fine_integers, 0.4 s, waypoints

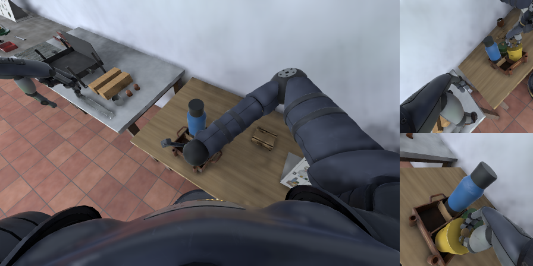R 355 -27 167, -1 -1 -100, 95 -31 -1, 14, tips 15 32 124, 24 60 125, 6 61 125, -10 43 56, -22 42 51. L 456 389 401, 0 -1 -100, -64 77 0, 56, tips 15 -11 125, 24 -82 125, 6 -82 125, -10 -40 66, -21 -40 59. Base. Head -5 60. Camera 117 -5 705, 50 -4 -87, -9 -100 0
35536,-2671,16674,-25435,-18399,236,1385,1527,3180,12414,2444,5990,12516,642,6140,12514,-1015,4321,5585,-2184,4195,5119,45574,38941,40050,10686,-29495,107,5614,1500,-1094,12455,2385,-8194,12545,615,-8222,12521,-990,-4026,6627,-2120,-3959,5936,0,0,0,-854,10471

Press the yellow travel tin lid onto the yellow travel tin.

35736,-2688,14674,-25441,-18402,229,141,1662,4865,11890,2265,5154,12241,597,5450,12222,-1028,4350,5560,-2114,4107,5200,45561,38976,39933,10689,-29499,108,5622,1564,-1123,12457,2294,-8271,12545,539,-8155,12515,-993,-4029,6630,-2092,-3960,5945,-20,0,-7,-854,10472
